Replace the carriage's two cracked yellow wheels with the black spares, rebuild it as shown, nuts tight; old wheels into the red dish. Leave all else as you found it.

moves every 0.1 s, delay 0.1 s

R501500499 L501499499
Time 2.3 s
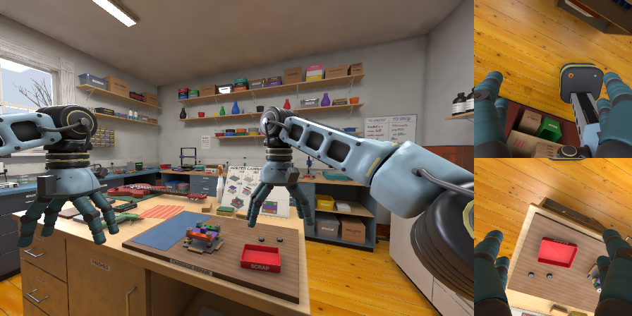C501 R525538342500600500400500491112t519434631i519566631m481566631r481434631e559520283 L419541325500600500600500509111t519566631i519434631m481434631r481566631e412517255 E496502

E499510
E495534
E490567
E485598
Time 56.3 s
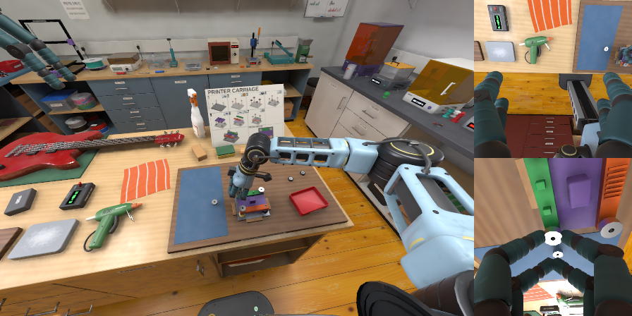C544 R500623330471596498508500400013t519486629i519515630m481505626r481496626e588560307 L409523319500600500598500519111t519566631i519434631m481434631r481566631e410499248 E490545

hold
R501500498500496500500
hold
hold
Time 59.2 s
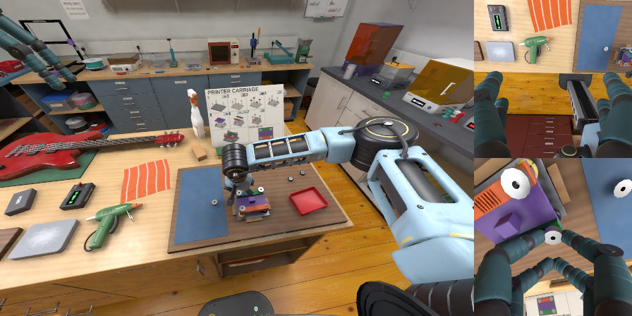C544 R505623334507596528403500524015t519485630i519516631m481506627r481495627e575552312 L409523319500600500598500519111t519566631i519434631m481434631r481566631e409500248 E490545

hold
hold
R501499499500502500500t500506498i500489496m500495498r500505498
R501498499500507500500t500499500i500499500m500501500r500501500
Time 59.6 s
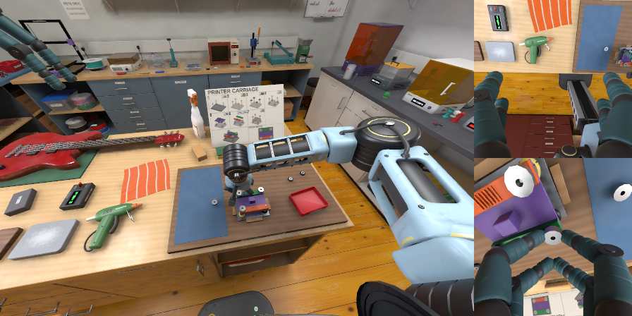C544 R505623334506596528402500521015t519485630i519516631m481506627r481494627e575551312 L409523319500600500598500519111t519566631i519434631m481434631r481566631e410500248 E490545

R503497497500526500500t500498500i500502500m500502500r500498500
R505495496500547500500t500496500i500504500m500504500r500496500
R506495494500563500500t500494500i500506500m500509501r500490501
R506495493501570499500t500494500m500511502r500488502e477504504
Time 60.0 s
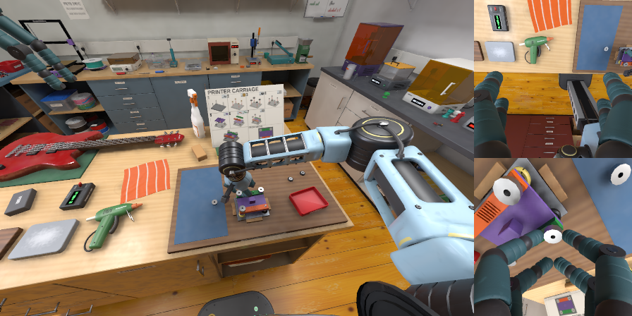C544 R506622333517596523420500560024t519480630i519520631m481511628r481490628e571552313 L409523319500600500598500519111t519566631i519434631m481434631r481566631e410500248 E490545

R505496492501572499500t500498501i500503500m500510503r500489503
R504497492501573499500m500507502
R502499491500573500500r500496501
R501500491500573500500m500503501r500497501
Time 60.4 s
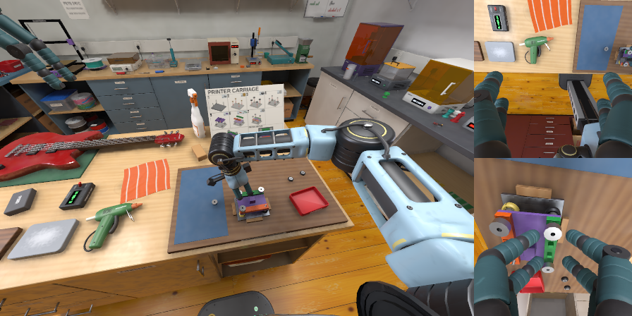C544 R508621330529596503490500599029t519478631i519523631m481521631r481480631e566554313 L409523319500600500598500519111t519566631i519434631m481434631r481566631e410499248 E490545

R499500491500574500500r500498500
R498500492500574499500m500501500
R496499492500573499500
R495499493500573500500
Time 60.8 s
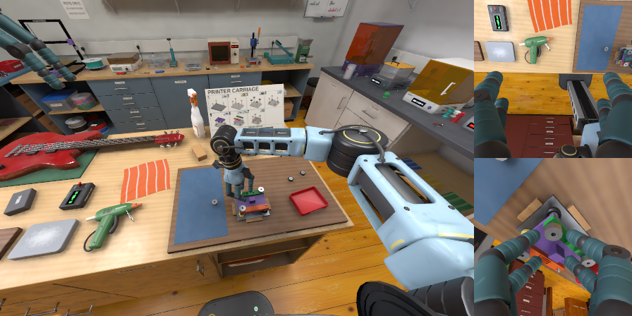C544 R506621327522596480567500574029t519478631i519523631m481522631r481478631e566558313 L409523319500600500598500519111t519566631i519434631m481434631r481566631e410499248 E490545

R494499495500573500500
R494500497500573500500e523503496
R493500499500573500500e525501495
R493499500500574500500e528503493
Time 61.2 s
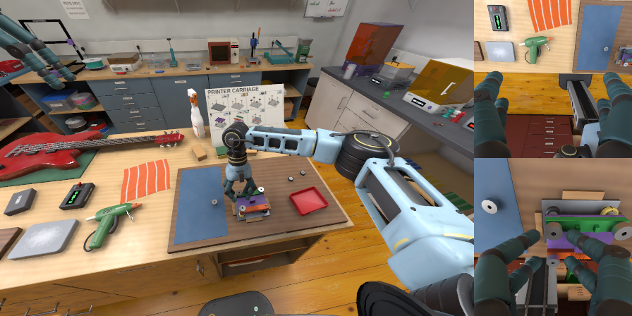C544 R504621326500596471600500501029t519478631i519523631m481522631r481478631e574559312 L409523319500600500598500519111t519566631i519434631m481434631r481566631e410499248 E490545

R493499501500574500500e529501492
R494499503499574500500
R495500505499573501500
R496499506500573501500
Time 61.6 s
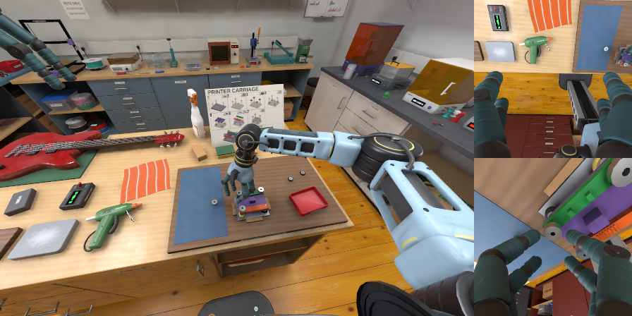C544 R501621327481596479575500433029t519478631i519523631m481522631r481478631e581560310 L409523319500600500598500519111t519566631i519434631m481434631r481566631e410499248 E490545

R498499506500573501500
R499499506500574501500
R500500507500574501500
R502502507500574501500
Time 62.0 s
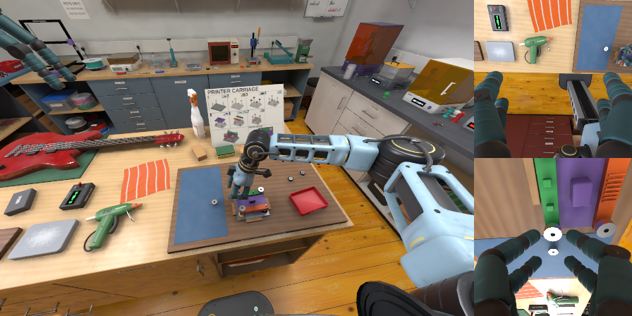C544 R500621330472596500501500400029t519478631i519523631m481522631r481478631e588559308 L409523319500600500598500519111t519566631i519434631m481434631r481566631e409500248 E490545

R503503506500573501500
R504504505500570501500e488501505
R503503503500551501500
hold
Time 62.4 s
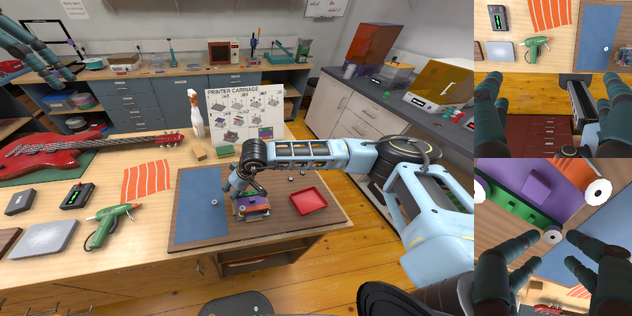C544 R501623333481596522424500435029t519478631i519523631m481522631r481478631e586559308 L409523319500600500598500519111t519566631i519434631m481434631r481566631e410500248 E490545

hold
hold
hold
hold
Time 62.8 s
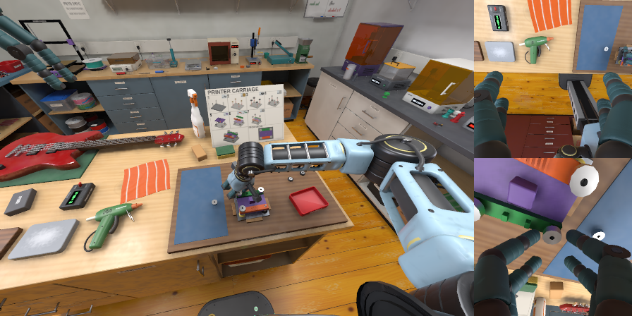C544 R501623333483596524418500442029t519478631i519523631m481522631r481478631e585559309 L409523319500600500598500519111t519566631i519434631m481434631r481566631e409500248 E490545

R501499500500502500500t500506500i500495500m500495500r500509500
R502499500501504500500
R502499500501504500500t500506500i500495500r500505500
Rt500505500i500495500m500495500r500504500
Rt500501500i500495500m500495500
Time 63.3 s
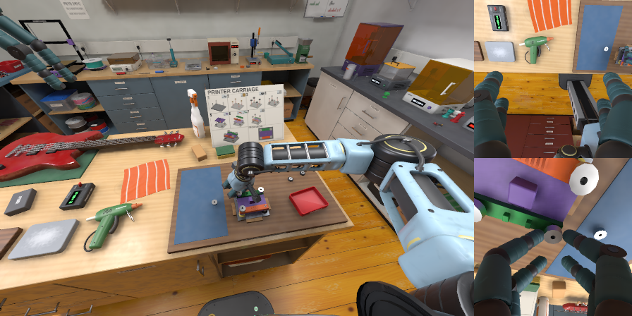C544 R502623333484595525416500445019t519484632i519518631m481518631r481485631e585559309 L409523319500600500598500519111t519566631i519434631m481434631r481566631e410500248 E490545

R500500498500497499500t500504498i500496498m500497499r500503499
R499501497500477499500t500509496i500488495m500491496r500510496
R497501495499454500500t500514494i500481491m500484492r500517492
R497500493499436500500t500515494i500479491m500484493r500517492
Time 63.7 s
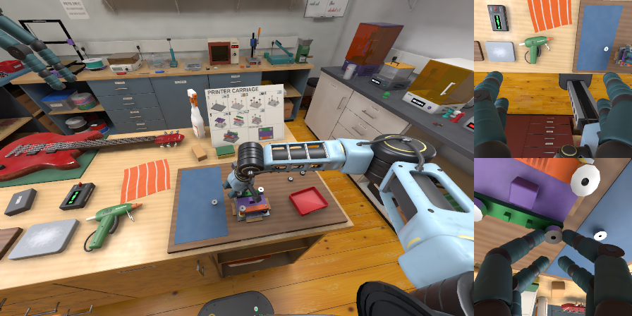C544 R501623333483596524420501440016t519485631i519517631m481513630r481489630e586559309 L409523319500600500598500519111t519566631i519434631m481434631r481566631e410500248 E490545

R497500492500429500500i500479491
R499499491500426501500r500510495
R500499490500425501500
R502499490500425501500
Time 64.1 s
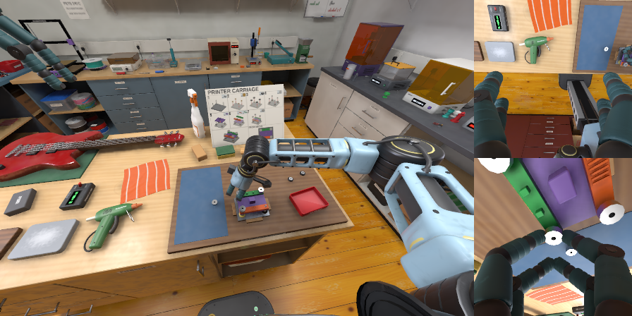C544 R500623331473596505482500402015t519486631i519516631m481507627r481495627e588559307 L409523319500600500598500519111t519566631i519434631m481434631r481566631e410499248 E490545

R504500491500425501500e483501507
R505500491499425500500
R507499493499425500500
R508499494499425500500
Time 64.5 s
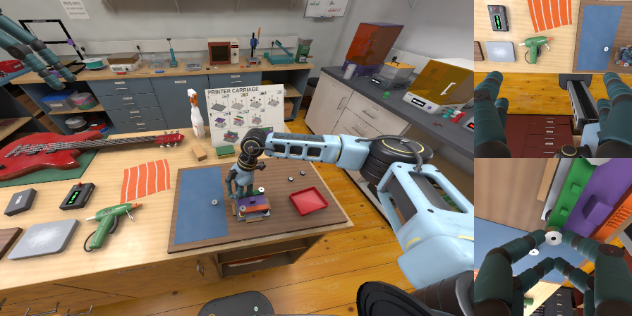C544 R501623327478596482562500422015t519486631i519516631m481507628r481495627e584560309 L409523319500600500598500519111t519566631i519434631m481434631r481566631e410499248 E490545

R509499496500425501500
R510499497500425501500
R510500499500425500500
R509500501500425499500
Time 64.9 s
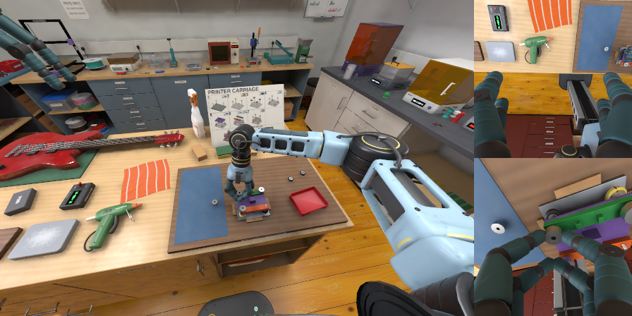C544 R504623326499596471600500495015t519485631i519516631m481507628r481495627e575560312 L409523319500600500598500519111t519566631i519434631m481434631r481566631e410499248 E490545

R508499503500425499500
R507499505500425500500
R506499506499425500500e487488502
R505499507500425499500
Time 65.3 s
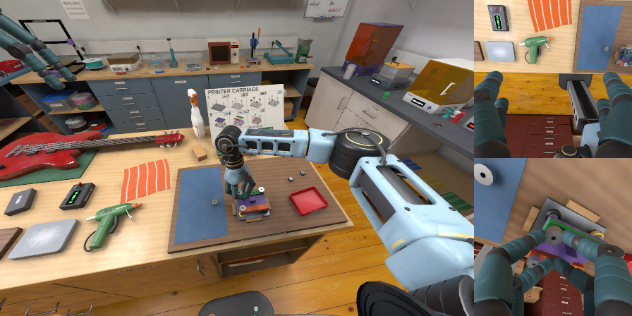C544 R507623327521596480569500572015t519486631i519516631m481507628r481495627e567558313 L409523319500600500598500519111t519566631i519434631m481434631r481566631e410499248 E490545

R503499507500425499500
R501499507500425499500
R499500507500425499500
R498499507500425499500
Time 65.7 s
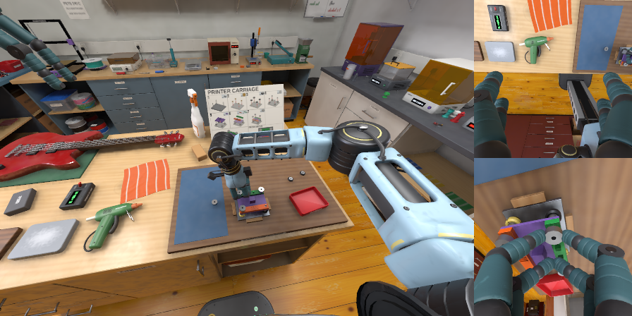C544 R508623330529596503492500600015t519486631i519516631m481507628r481495627e565554313 L409523319500600500598500519111t519566631i519434631m481434631r481566631e410500248 E490545

R496499506499425500500
R494499505499425500500
R494500503500429500500
R495500501500449500500
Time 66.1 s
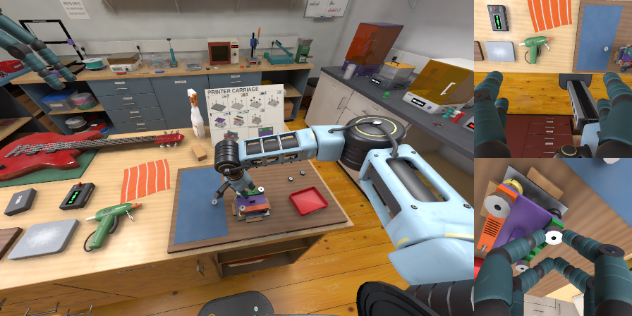C544 R506623333517596524419500559015t519486631i519516631m481507628r481495627e571551313 L409523319500600500598500519111t519566631i519434631m481434631r481566631e410500248 E490545

R497499500500471500500
hold
R500500499
hold
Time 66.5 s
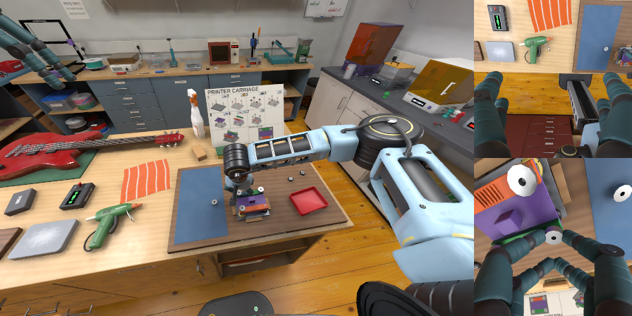C544 R504623334505596529402500518015t519486631i519516631m481507628r481495627e575550312 L409523319500600500598500519111t519566631i519434631m481434631r481566631e410500248 E490545

hold
R501499498500502500500t500507498i500489496m500495498r500505498
R501498498500508500500t500499500i500499500m500499500r500499500
R503496498500527500500t500498500i500502500m500502500r500498500
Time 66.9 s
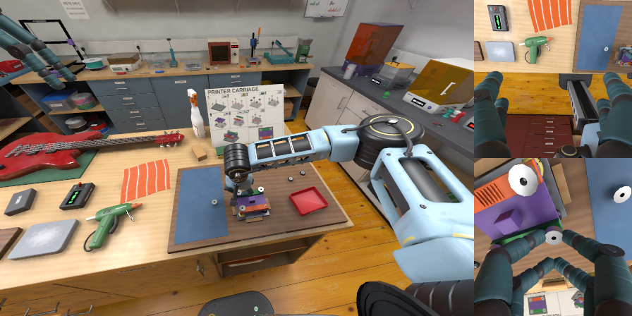C544 R505623334506596529402500520016t519485631i519517631m481507628r481494628e575550312 L409523319500600500598500519111t519566631i519434631m481434631r481566631e410499248 E490545

R505495497500548500500t500496500i500504500m500504500r500496500
R506495496500564500500t500494500i500507500m500509501r500490501
R506496494501571500500t500494500m500511502r500488502
R505497493501573499500i500502500m500510502r500489502
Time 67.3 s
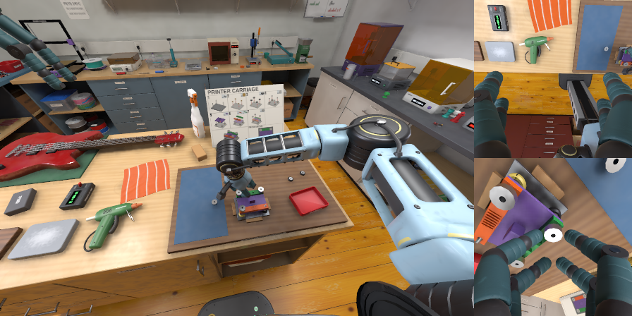C544 R507621333521596520432500573029t519479631i519523631m481515629r481486629e569552313 L409523319500600500598500519111t519566631i519434631m481434631r481566631e410499248 E490545

R504498491501573499500t500499500i500499500m500507502r500493502
R502499491500573500500r500495502
R501499490500573500500m500503501r500497501
R499499491500574500500e498507500
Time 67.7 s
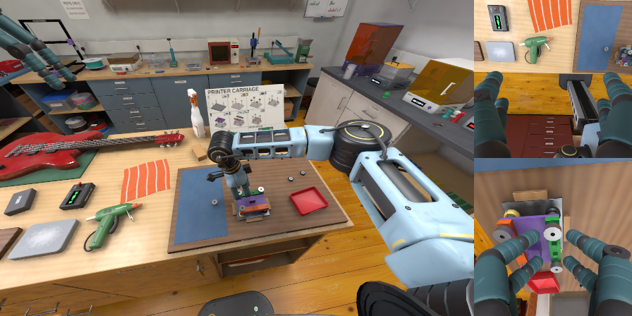C544 R508621330529596501498500600029t519477631i519523631m481521631r481479631e566554313 L409523319500600500598500519111t519566631i519434631m481434631r481566631e410499248 E490545

R498500491500574500500
R496500493501574500500
R496500494500574500500
R495499495500574500500
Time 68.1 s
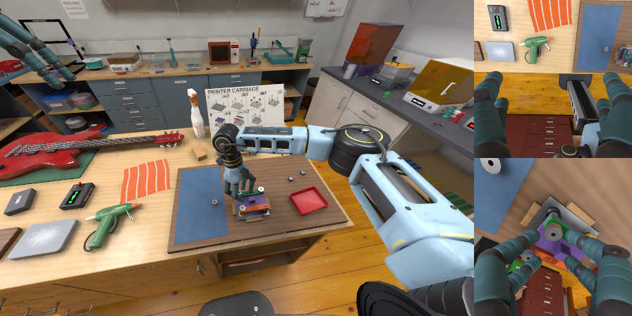C544 R506621327518596477580500560029t519478631i519522631m481522631r481478631e568557313 L409523319500600500598500519111t519566631i519434631m481434631r481566631e410499248 E490545

R494499496500574500500
R493499498500573500500
R492499500500573500500
R493500501500574501500
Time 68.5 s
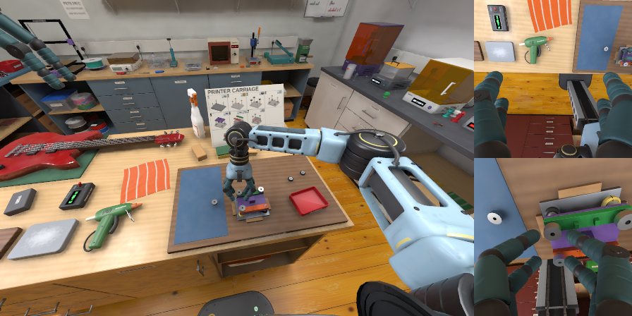C544 R503621326498596472600500491029t519478631i519522631m481523631r481478631e574559312 L409523319500600500598500519111t519566631i519434631m481434631r481566631e410499248 E490545

R494499503500574501500
R495499505500574501500e527497491
R496499506499574501500e523493492
R497499506499574501500e519492493
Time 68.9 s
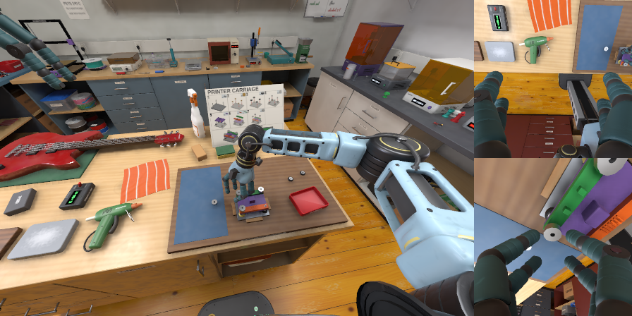C544 R501621328478596484560500420029t519478631i519522631m481523631r481478631e583559309 L409523319500600500598500519111t519566631i519434631m481434631r481566631e410500248 E490545

R499499506500574501500e512496495
R500500506500574501500e507498497
R501501507500574501500e501497500
R503503507500574501500
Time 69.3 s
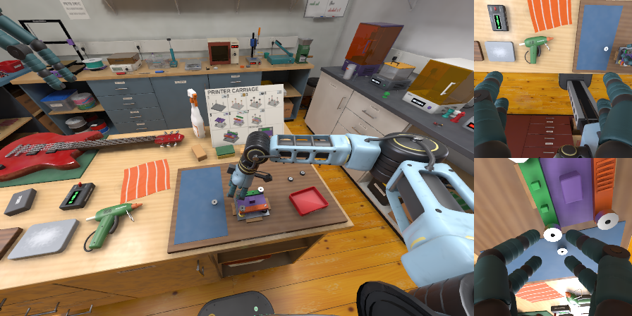C544 R500621331473596509471501404029t519478631i519522631m481523631r481478631e588557308 L409523319500600500598500519111t519566631i519434631m481434631r481566631e410500249 E490545

R504503506501570501500
R504503503501551501500
R502502501501529501500
hold
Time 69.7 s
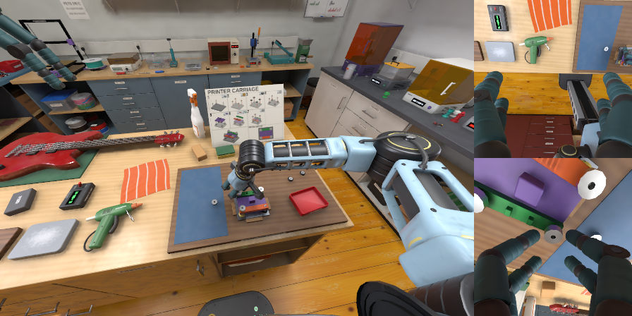C544 R501622333482596523422501438029t519478631i519522631m481523631r481478631e586557309 L409523319500600500598500519111t519566631i519434631m481434631r481566631e410499249 E490545

hold
R501499499
hold
R501499499500501500500t499505500i500494500m500495500r500505500
R501500499500502500500
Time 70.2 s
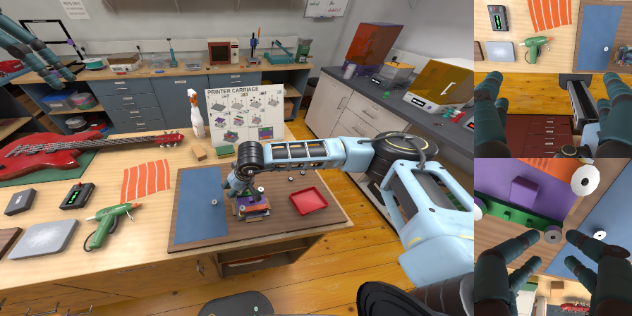C544 R501622333484596524418500443028t519478631i519522631m481522631r481478631e585558309 L409523319500600500598500519111t519566631i519434631m481434631r481566631e410499249 E490545

R501500499500503500500t500505500i500494500m500495500r500505500
Rt500505500i500494500m500495500r500505500
Rt500505500i500499500m500495500r500505500
Rt500503499i500494498m500496499r500504499
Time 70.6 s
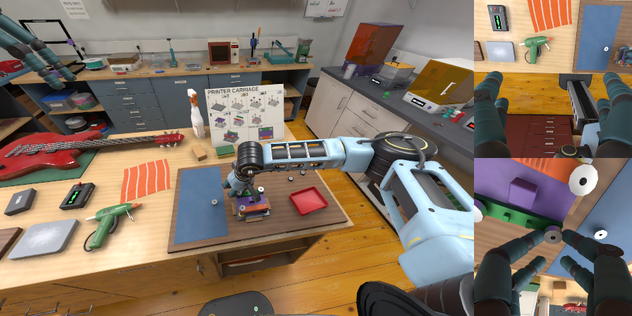C544 R501622333484596525416500445017t518484632i519517632m481515631r481485631e585558309 L409523319500600500598500519111t519566631i519434631m481434631r481566631e410500249 E490545

R500500498500487500500t500507496i500486494m500490495r500510495
R498500496499465500500t500512494i500478490m500484492r500517492
R497500494499444500500t500513494m500485492r500516492
R497499492500432501500t500513495i500478490m500489495r500511495e509498496
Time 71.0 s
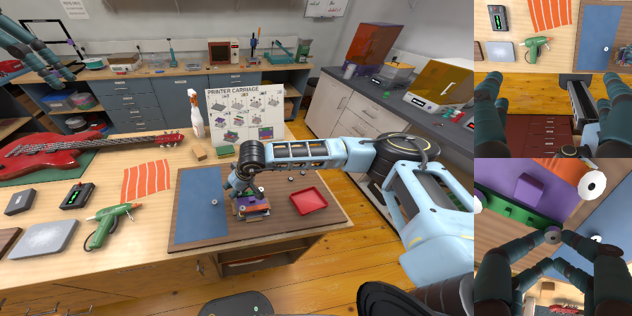C544 R501623333480596520430500428015t518485630i519516631m481506627r481494627e586558308 L409523319500600500598500519111t519566631i519434631m481434631r481566631e410499248 E490545

R498499491500427501500r500509496
R499499491500425501500
R501499491500425501500
R503499491500425501500
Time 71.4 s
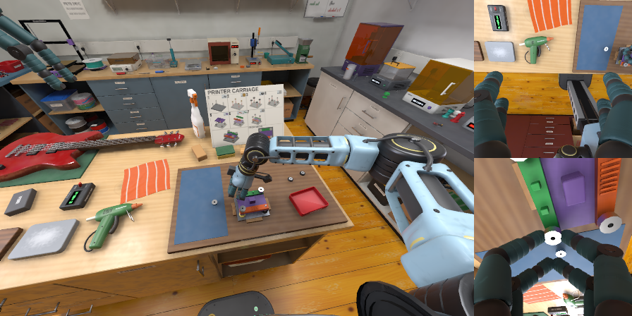C544 R500623330472596498504499400015t518485630i519515631m481506627r481494627e588558308 L409523319500600500598500519111t519566631i519434631m481434631r481566631e409500248 E490545

R504499492500424501500
R506499492500424501500
R507499494500424501500
R508499495500425501500
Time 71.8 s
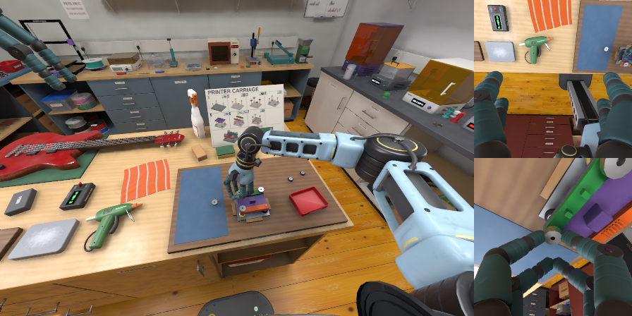C544 R501623327483596477578499438015t518485630i519515631m481506627r481494627e582560310 L409523319500600500598500519111t519566631i519434631m481434631r481566631e410500248 E490545

R509499497500425501500
R509499498500425500500
R509499500500425500500
R508499502500425500500e474491505
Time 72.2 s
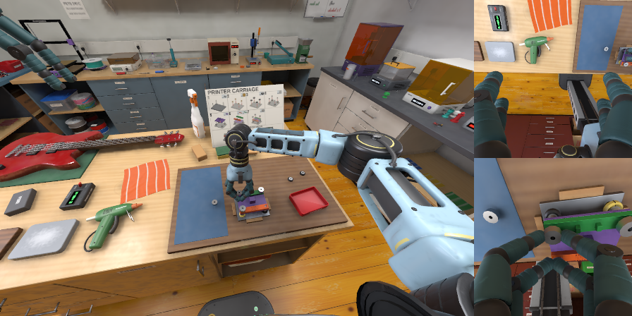C544 R505623326508596472596500528015t519485630i519515631m481506627r481494627e571560312 L409523319500600500598500519111t519566631i519434631m481434631r481566631e410499248 E490545

R507499503500425500500
R506499505500424500500
R505499506500424500500
R504499507500425500500
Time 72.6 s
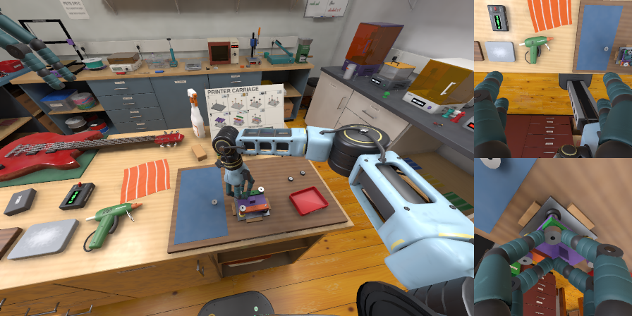C544 R507623328525596485551500586015t519485630i519515631m481506627r481494627e566557313 L409523319500600500598500519111t519566631i519434631m481434631r481566631e410499248 E490545

R502499507500425500500
R500499507500425499500
R498499507500425499500
R497499506500425500500
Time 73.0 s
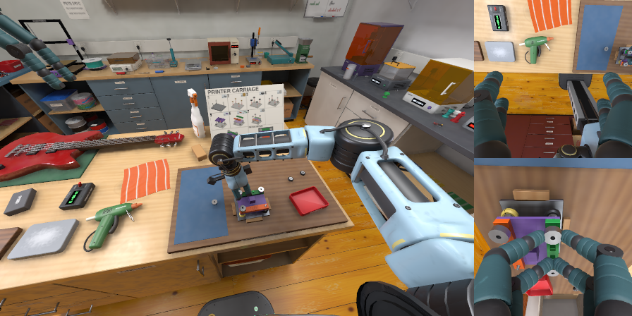C544 R507622331527596512459500591015t519485630i519515631m481506627r481494627e567553313 L409523319500600500598500519111t519566631i519434631m481434631r481566631e410499248 E490545

R495499505500425500500
R494499504500425500500
R495499502500438500500
R497499501500460500500
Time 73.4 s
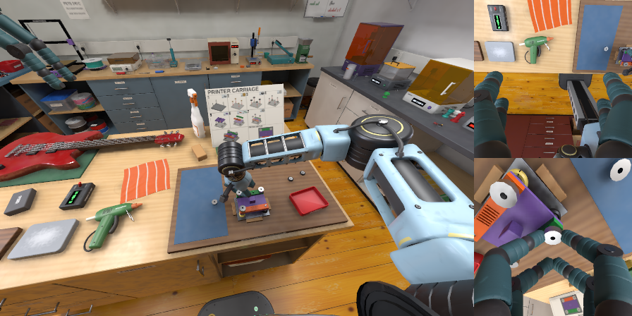C544 R505622334511596527408500540015t519485630i519515631m481506627r481494627e572551313 L409523319500600500598500519111t519566631i519434631m481434631r481566631e410499249 E490545

hold
hold
hold
hold
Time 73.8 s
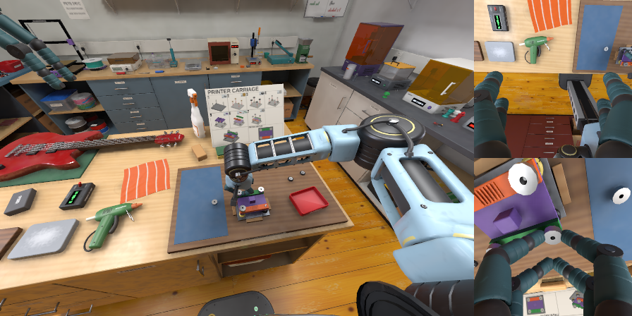C544 R504622334504596529401500516015t519485630i519515631m481506627r481494627e576550312 L409523319500600500598500519111t519566631i519434631m481434631r481566631e410499249 E490545

R501499499500502500500t500510497i500483493m500493497r500507497
R502498499500508500500t500503499i500494498m500498499r500502499
R504496498500527500500t500499500i500501500m500501500r500499500
R506495496500548500500t500497500i500503500m500503500r500497500e480501504
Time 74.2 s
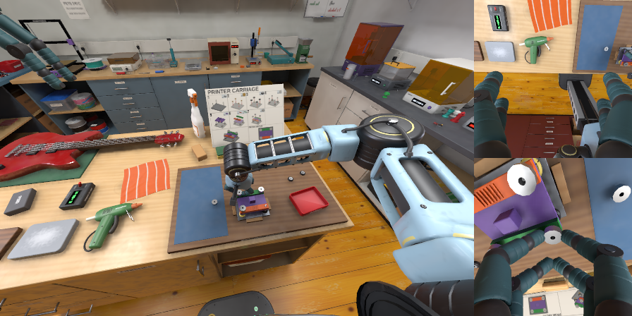C544 R505622334507596528403500525017t519484631i519517631m481507627r481493628e575550312 L409523319500600500598500519111t519566631i519434631m481434631r481566631e410499248 E490545

R506495494500563500500t500495500i500505500m500505500r500495500e478501504
R506496493500570500500t500493500i500505500m500510502r500489502
R505498492500572499500t500497500m500511503r500489503
R505498492500573499500m500510503r500490503
